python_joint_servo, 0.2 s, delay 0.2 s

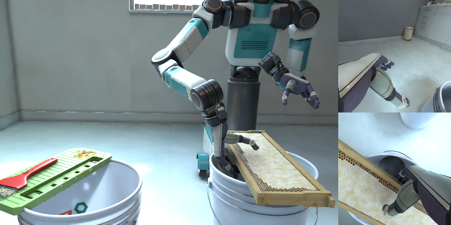R joints 66 37 -53 73 76 -71 114, 659 -151 382, 5 88 -47, -3 -47 -88, 80, tips 15 3 122, 21 104 119, 4 92 123, -12 94 120, -28 95 102. L joints -2 12 -47 143 -66 -98 119, 382 121 497, 65 -12 -75, -18 -98 0, 93, tips 15 10 122, 21 -103 119, 4 -105 123, -13 -106 119, -28 -102 98. Torso joints 44. Camera 1421 -374 705, -97 0 -24, 0 100 2
right.servo_j([1.147, 0.647, -0.923, 1.277, 1.334, -1.232, 1.987])
right.gripper.move(0.080)
right.move_thumb(0.015, 0.003, 0.122)
right.move_index(0.021, 0.104, 0.119)
right.move_middle(0.004, 0.092, 0.123)
right.move_ring(-0.012, 0.094, 0.120)
right.move_little(-0.028, 0.095, 0.102)
left.servo_j([-0.039, 0.206, -0.823, 2.500, -1.150, -1.702, 2.071])
left.gripper.move(0.093)
left.move_thumb(0.015, 0.010, 0.122)
left.move_index(0.021, -0.103, 0.119)
left.move_middle(0.004, -0.105, 0.123)
left.move_ring(-0.013, -0.106, 0.119)
left.move_little(-0.028, -0.102, 0.098)
torso.move(0.044)

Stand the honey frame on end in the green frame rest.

right.servo_j([1.035, 0.609, -0.807, 1.170, 1.589, -1.103, 1.772])
right.gripper.move(0.072)
right.move_thumb(0.015, 0.007, 0.122)
right.move_middle(0.004, 0.084, 0.123)
right.move_ring(-0.012, 0.087, 0.120)
right.move_little(-0.027, 0.089, 0.104)
